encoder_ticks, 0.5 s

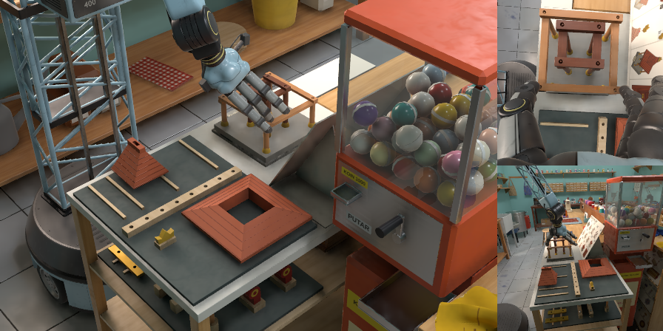R joints 14 40 7 112 39 39 -40, 664 44 989, 1 47 -88, 100 -2 0, 150, tips 0 -88 176, 30 123 159, 0 86 178, -30 117 163. Torso joints 622. Camera 1872 -1013 2041, -59 52 -62, 68 74 -2
2202,2500,2125,3325,2495,2489,1587,150,0,-88,176,30,123,159,0,86,178,-30,117,163,622

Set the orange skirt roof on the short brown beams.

2199,2485,2122,3325,2489,2503,1599,151,0,-88,176,30,125,156,0,86,178,-30,124,158,622
